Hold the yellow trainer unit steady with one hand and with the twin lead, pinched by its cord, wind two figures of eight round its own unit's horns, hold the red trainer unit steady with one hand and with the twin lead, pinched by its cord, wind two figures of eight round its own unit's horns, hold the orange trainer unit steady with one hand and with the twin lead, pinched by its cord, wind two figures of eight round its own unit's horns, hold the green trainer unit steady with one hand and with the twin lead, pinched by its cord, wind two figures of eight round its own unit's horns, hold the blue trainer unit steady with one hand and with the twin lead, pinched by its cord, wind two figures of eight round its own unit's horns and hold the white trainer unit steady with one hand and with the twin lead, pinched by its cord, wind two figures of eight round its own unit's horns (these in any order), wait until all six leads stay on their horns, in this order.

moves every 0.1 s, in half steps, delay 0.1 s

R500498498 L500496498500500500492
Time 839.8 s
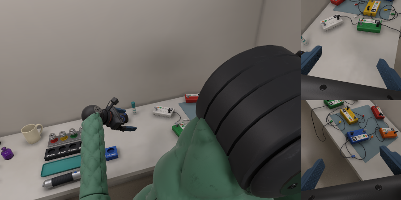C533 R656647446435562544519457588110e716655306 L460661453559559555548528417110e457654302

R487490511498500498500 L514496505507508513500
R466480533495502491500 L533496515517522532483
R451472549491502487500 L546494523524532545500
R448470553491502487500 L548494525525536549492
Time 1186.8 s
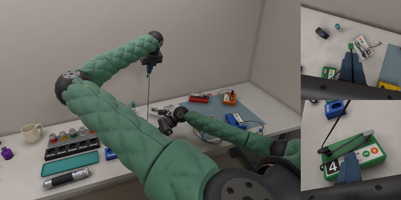C533 R481704466419557485481500598000e637693417 L485628517480592535594508533001e435577387

L522592559506502499500e551554553
L519596548506500499500e546560545
Re490498501 L511602529506500499500e531566531
L503608510e520566518
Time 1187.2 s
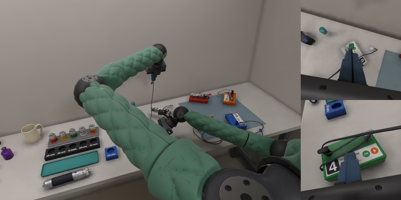C533 R481704466419557485481500598000e637694417 L491650532481591538594505533001e444586397

L498610502504500500500e518566516
L502608502504500500500e521566514
L504592502
L502566502502500500500
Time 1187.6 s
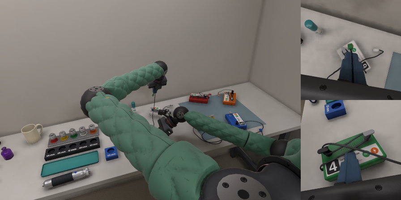C533 R481704466419557485481500598000e637693416 L491673533482590540594505533001e446598398

L500534498
L500512496
hold
hold
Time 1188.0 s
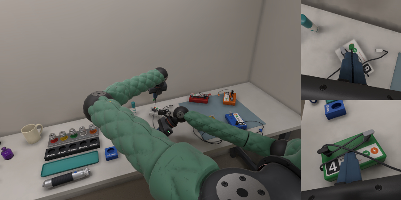C533 R481704466419557485481500598000e637693417 L491680533482590541594504533001e447603399

hold
hold
L471496493
L437494488
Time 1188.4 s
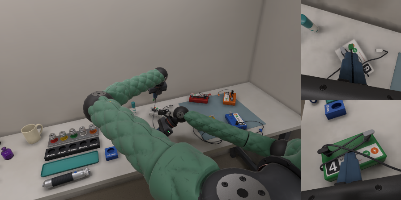C533 R481704466419557485481500598000e637693417 L490680533482590541594504533001e447603399

L407492482e472504477
R500514496 L402490480e469502471
L396488479e469504471
R502514496 L396490479500498500500e473508473
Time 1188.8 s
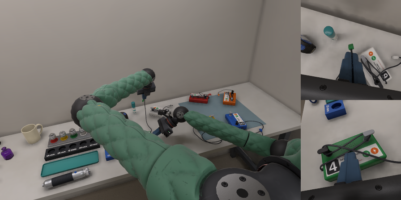C533 R481704466419557485481500598000e637693416 L470679530482589541594504533001e438602392

R504514498 L396490479e475508473
L398490477e477508473
L399490466500500502500e471506467
L409490450e466504460
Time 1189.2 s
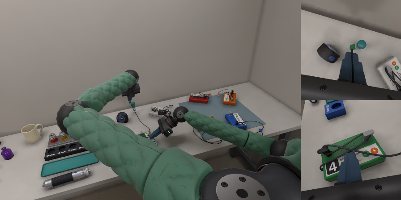C533 R481704466419557485481500598000e637693417 L448677526481590540594504534001e430602383

L419490431500498502500e457504445
L428488418e452498435
R502514496 L433492411
L437490413
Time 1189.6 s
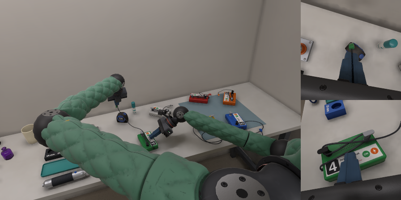C533 R481704466419557485481500598000e637693416 L430676511480589540594505535001e419600369

L438486415
L444482414498498500500
L465462414
Re488498499 L490438417e472476435
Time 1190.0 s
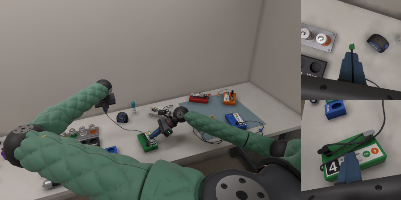C533 R481704466419557485481500598000e637693417 L419674495480589540593505535001e408599351

R504514498 L506422418500498502500e474468435
L510424423
L510436437
R502514498 L507452452
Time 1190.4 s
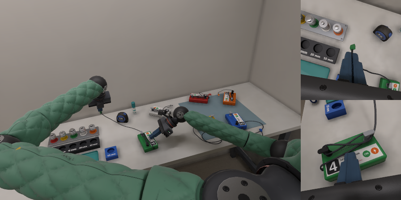C533 R481704466419557485481500598000e637694416 L417660478478589540593506536001e401593334

L507472473
hold
hold
hold
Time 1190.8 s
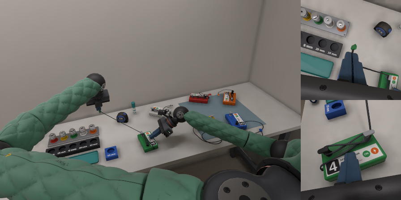C533 R481704466419557485481500598000e637694416 L418654472479589539593506536001e399591328

hold
L502494498
hold
L502492498
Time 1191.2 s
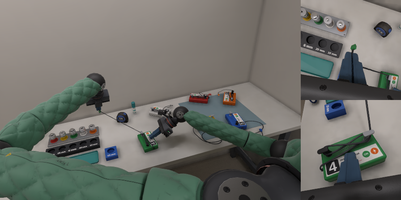C533 R481704466419557485481500598000e637694416 L418654472479589539593506536001e399591328

hold
hold
hold
hold
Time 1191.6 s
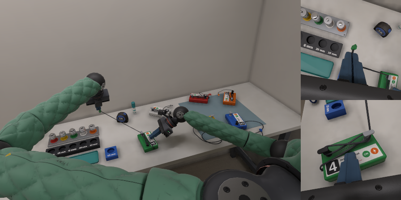C533 R481704466419557485481500598000e637694416 L418654472479589539593506536001e399591327

L506494497
L531480491
L558462486
L580448480500500498500
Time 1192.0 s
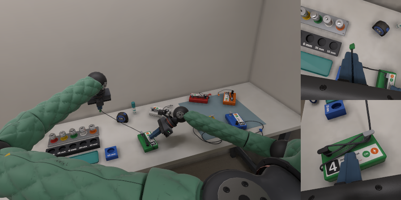C533 R481704466419557485481500598000e637694416 L422651471479589539593506536001e399591327

L593442477e505478515
L601440474
L601446472
L604466462500500498500
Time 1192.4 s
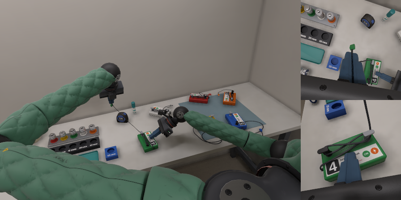C533 R481704466419557485481500598000e637694416 L441640465479589540593505536001e400586328

L601486454
L604494446
L606498447498500498500e506498523
L603512452498500496500e507498527
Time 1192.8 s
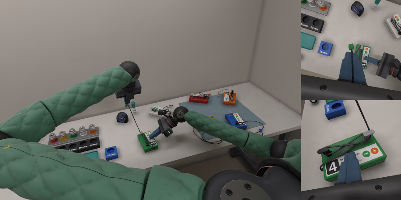C533 R481704466419557485481500598000e637694417 L462637456480589540593504537001e400585330

L607526457
L604536462
L602540466500500498500
L598552464
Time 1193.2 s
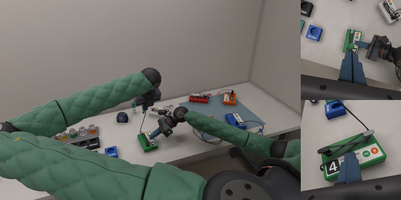C533 R481704466419557485481500598000e637694417 L483643447482590540593503537001e402585337

L590560461
L577570460e519530548
L565580456498498498500e516534542
L552588461
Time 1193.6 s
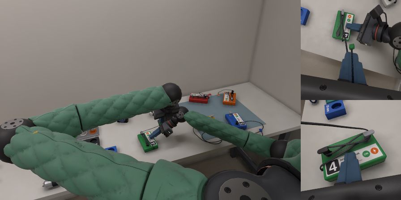C533 R481704466419557485481500598000e636694417 L501657439482590540593502537001e406591347

L546596464498498500500
L539606472
L532606479
L522606482
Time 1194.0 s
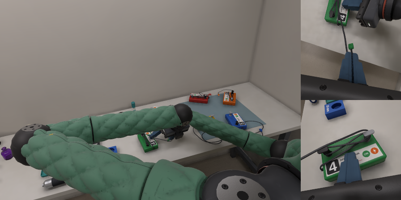C533 R481704466419557485481500598000e636694417 L509675432482590539592502538001e410601354

L516604486e516556516
L511590487500498500500
L509566491
L507536495500500500500
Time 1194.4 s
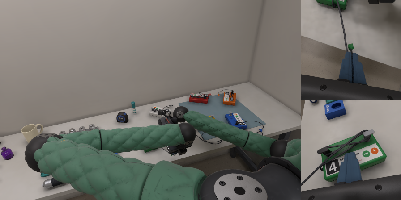C533 R481704466419557485481500598000e636693416 L512699429481590539592502539001e413613357

hold
L502498498
hold
hold
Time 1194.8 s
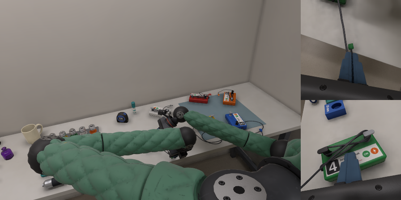C533 R481704466419557485481500598000e636693416 L513702429482590539592502539001e414616358

hold
L502500500
hold
hold
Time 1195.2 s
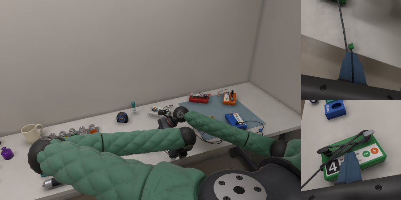C533 R481704466419557485481500598000e636693416 L513703429482590539592502539001e414616358

hold
L472498483
L441496468500498500500
L416494455
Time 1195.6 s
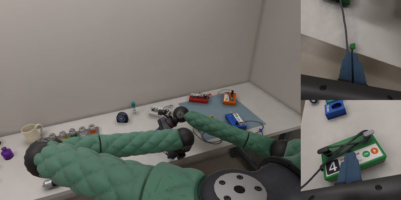C533 R481704466419557485481500598000e636693416 L508703427481590538592502539001e412616355

R502514496 L406494452498498500500
L398492455498496502500e457468393
L401488466e464466398
L395480485498496502500
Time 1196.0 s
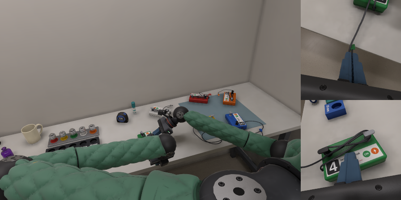C533 R481704466419557485481500598000e637693416 L491702419481591537591502540001e402611334

R504514498 L393478503
L396474515
L397468520500496500500
R502514498 L418450534
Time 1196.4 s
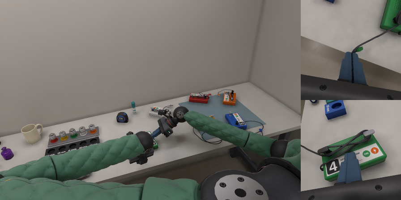C533 R481704466419557485481500598000e637693416 L465697419480591536591503542001e397604315

L447432551498496502500
L467422563e501470530
L479418566e504466541
L484426557500498502500e504476537
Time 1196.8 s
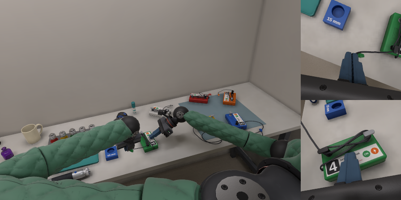C533 R481704466419557485481500598000e637693416 L454684431479591535590504544001e396599312

L488444541e505488531
L496468522e502494518
R502514496
hold
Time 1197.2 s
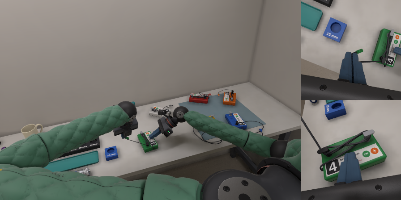C533 R481704466419557485481500598000e636694416 L452674438478591534589504545001e397595316

hold
hold
hold
hold
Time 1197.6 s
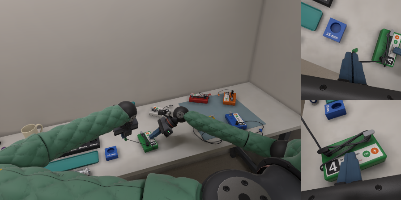C533 R481704466419557485481500598000e637693416 L452674438478591534589505545001e397595317

hold
hold
hold
L518480522500498496500
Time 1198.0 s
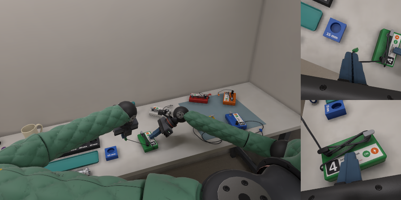C533 R481704466419557485481500598000e637693416 L452674438478591534589505545001e397595317

L535464550503496494500
L547454575505496492500
R504514500 L548460585503496492500
L542476597503496490500e526496595
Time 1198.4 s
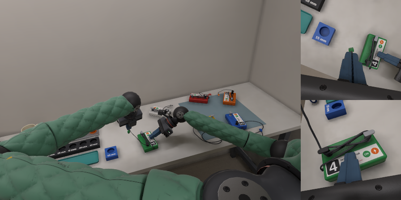C533 R481704466419557485481500598000e636693416 L459668449481592536588500547001e399593326

R502514498 L535496606505496490500e530502598
L532520602505496490500e536514596
L534538596505496490500
R502514496 L532556582505494486500
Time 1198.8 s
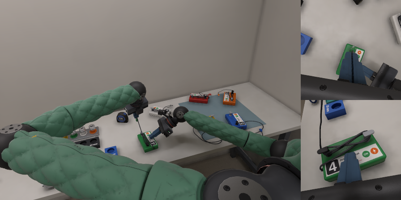C533 R481704466419557485481500598000e636693416 L466668469486592537587493549001e405593345

L527576571504492482500
R504510496 L516592556500490478500
R510502499 L508594543500490476500e524560537
R532470503 L506574525500492482500e518544524
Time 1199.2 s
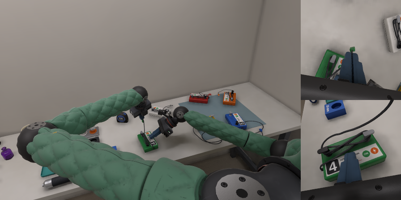C533 R481704466419557485481500598000e636693416 L471686485497593537581481555001e412602357

R556434508 L513546509501496492500
R573408511 L522524498
R581412510e553474528 L535518494
R589428513e562478522 L550510487504502502500
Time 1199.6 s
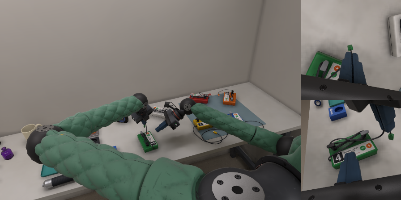C533 R493692468420558485482500598000e645691419 L474696488502593537578476557001e414608361

R598442520e569482515 L566506481504504502500
R602452521e569484509 L573506473504504504500
R598456520e568484507 L576508466504502504500
R581462514e554486505 L576518449504502504500
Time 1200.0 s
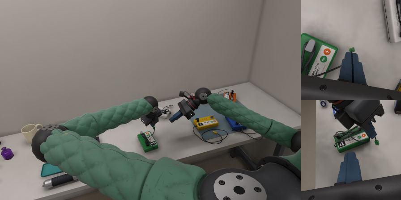C533 R513680472420558485482500598000e661687422 L488698484500592539580476555001e416610363

R565470511e540488504 L573526435504504504500
R548476507 L561526436504504504500
R536482506 L545520450504502502525
R522490504 L529512471
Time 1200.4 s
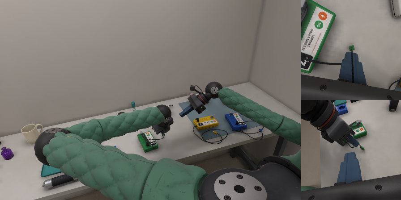C533 R525674474420558485481500598000e672685423 L501703472499591542582477553001e416614363

L511504489
hold
hold
hold
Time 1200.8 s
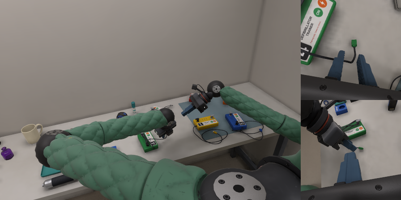C533 R527674475420558485481500598000e674684423 L503704469499591542582477552026e417616363

L502496498
R502496498
hold
hold
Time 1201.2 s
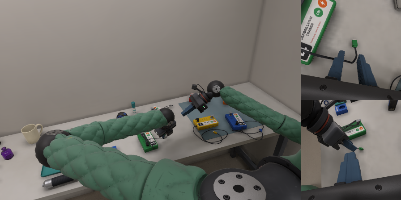C533 R527674474420558485481500598000e674684423 L503704469499591542582477552026e417615363

hold
hold
hold
hold
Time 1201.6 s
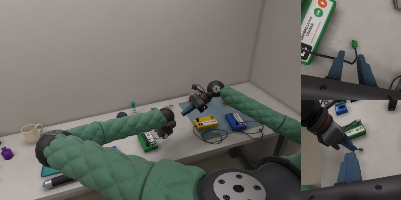C533 R527674475420558485481500598000e674684423 L503704469499591542582477552026e417615363

hold
hold
hold
hold
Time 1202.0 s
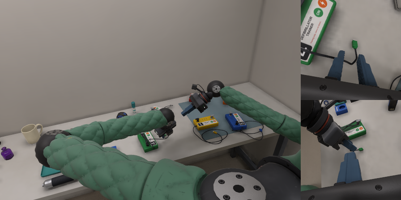C533 R527674474420558485481500598000e674684423 L503704469499591542582477552026e417615363

hold
hold
hold
hold
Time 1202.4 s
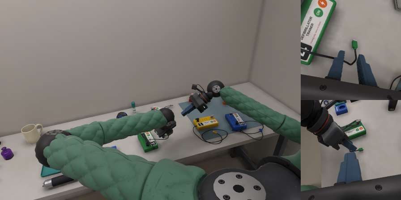C533 R527674474420558485481500598000e674684423 L503704469499591542582477552026e417615363

hold
hold
hold
hold
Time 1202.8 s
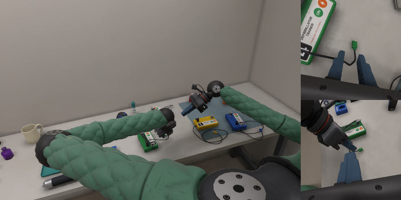C533 R527674474420558485481500598000e674684423 L503704469499591542582477552026e417615363

hold
hold
hold
hold
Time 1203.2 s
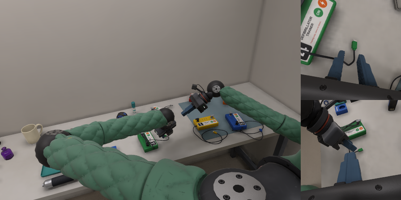C533 R527674474420558485481500598000e674684423 L503704469499591542582477552026e417615363

hold
hold
hold
hold
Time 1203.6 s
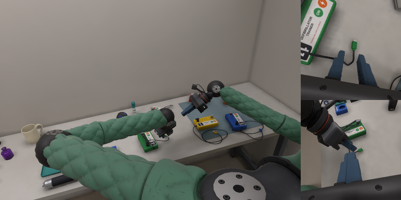C533 R527674474420558485481500598000e674684423 L503704469499591542582477552026e417615363

hold
hold
hold
hold
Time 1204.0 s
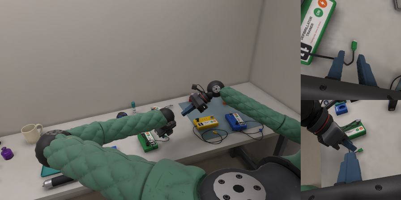C533 R527674474420558485481500598000e674684423 L503704469499591542582477552026e417615363

hold
hold
hold
hold
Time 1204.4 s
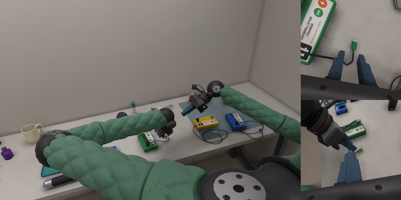C533 R527674474420558485481500598000e674684423 L503704469499591542582477552026e417615363

hold
hold
hold
hold
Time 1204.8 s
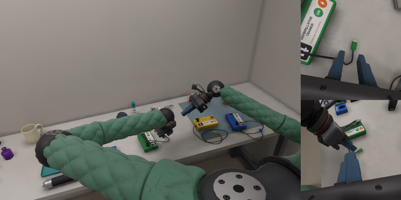C533 R527674474420558485481500598000e674684423 L503704469499591542582477552026e417615363

hold
hold
hold
hold
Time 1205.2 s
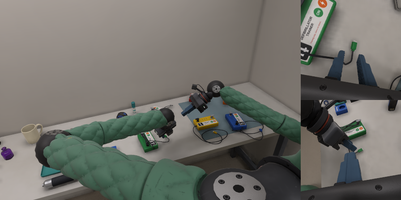C533 R527674474420558485481500598000e674684423 L503704469499591542582477552026e417615363

hold
hold
hold
hold
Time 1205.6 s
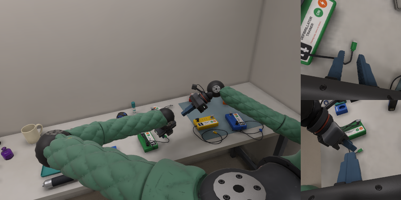C533 R527674474420558485481500598000e674684423 L503704469499591542582477552026e417615363

hold
hold
hold
hold
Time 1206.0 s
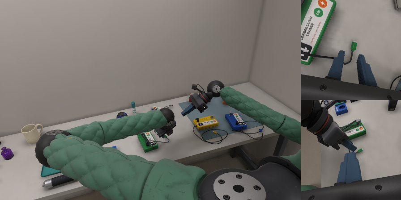C533 R527674474420558485481500598000e674684423 L503704469499591542582477552026e417615363

hold
R506498501500502498510 L508454499500502502500
R513498507502504496523 L518414500502504504500
R530498523503510488500 L542412500503506506500e511460529
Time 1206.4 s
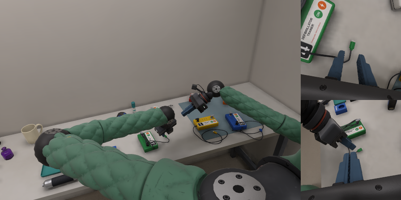C533 R527674475420559485482501598001e674684423 L503701469499591542582477552026e416614363

R544500537504516478522 L566442499505510509500
R555500550507522473500 L584466501507514513500
R557502552509524473522 L588486501507514513500
R557502552509524473500 L588494501507514513500
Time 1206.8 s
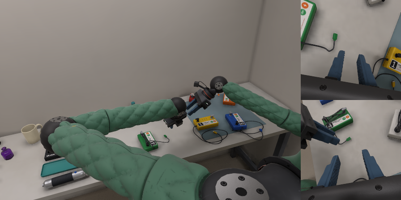C533 R537675483429571497495499600055e679679426 L518688469496588547588481544026e420608370

R555500548509524475522 L587496499507514515500
R559498550511526475500 L589496497507516515500
R561500550510526477513e518466518 L589498497505514513500
R571502555508526477500 L595502498505512513500
